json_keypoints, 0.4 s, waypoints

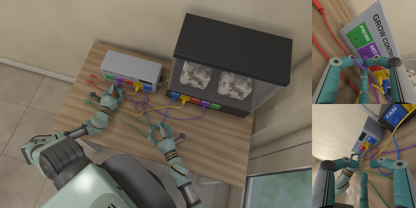R 394 179 91, 34 94 -8, -3 -8 -100, 28, tips 0 -22 133, 19 11 132, -19 11 133. L 393 486 43, 84 50 -21, 18 11 98, 6, tips 0 12 133, 9 -6 135, -8 -5 134. Base. Camera 161 -9 1101, 28 24 -93, 72 -69 4
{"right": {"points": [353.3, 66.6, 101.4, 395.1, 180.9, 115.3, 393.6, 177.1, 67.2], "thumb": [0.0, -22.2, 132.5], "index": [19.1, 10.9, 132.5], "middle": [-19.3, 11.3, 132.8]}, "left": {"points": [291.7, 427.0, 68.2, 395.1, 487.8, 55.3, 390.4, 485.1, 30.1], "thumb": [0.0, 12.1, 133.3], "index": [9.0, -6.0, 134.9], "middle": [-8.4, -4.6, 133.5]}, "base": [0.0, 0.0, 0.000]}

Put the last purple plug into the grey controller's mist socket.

{"right": {"points": [352.8, 66.6, 101.8, 394.4, 180.8, 115.6, 392.9, 177.0, 67.6], "thumb": [0.0, -22.1, 132.5], "index": [18.9, 11.1, 132.6], "middle": [-19.0, 11.2, 132.6]}, "left": {"points": [302.9, 432.8, 65.4, 405.6, 493.6, 49.8, 402.0, 491.5, 30.2], "thumb": [0.0, -0.4, 124.6], "index": [-7.9, 4.1, 119.9], "middle": [6.6, 4.3, 120.4]}, "base": [0.1, 0.0, 0.000]}
